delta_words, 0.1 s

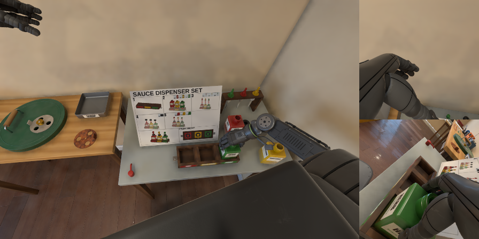R 238 664 293, 0 100 2, -100 0 -9, 71, tips 13 -3 105, 18 81 106, 4 81 106, -10 81 102, -23 81 89. L -308 156 358, 73 58 35, 44 -2 -90, 81, tips 13 10 103, 18 -89 104, 3 -89 105, -11 -90 102, -24 -88 86. Base. Head -20 56. Camera 767, 0 83 56, 100 0 0

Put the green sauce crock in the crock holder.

R up 7 tipaway 0 open 9t500492499i500505500m500508500r500509500l500507496 L right 1 tipaway 0 B500500500
